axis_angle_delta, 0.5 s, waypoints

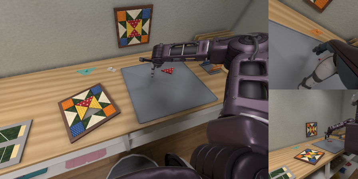R 563 -282 80, 0 1 -100, 87 -49 -1, 81, tips 12 -8 104, 20 87 105, 5 87 105, -8 34 55, -18 32 50. Base. Head -17 52. Camera 123 -25 516, 59 -18 -78, -29 -96 0

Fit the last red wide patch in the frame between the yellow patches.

position: 3.1 -15.5 -2.7; rotation: -0.02 0.01 -1.00 27.5; thumb: 0.0 0.0 0.0; index: 0.0 0.0 0.0; middle: 0.0 0.0 0.0; little: 0.0 0.0 0.0
base: 0.0 0.0 0.0
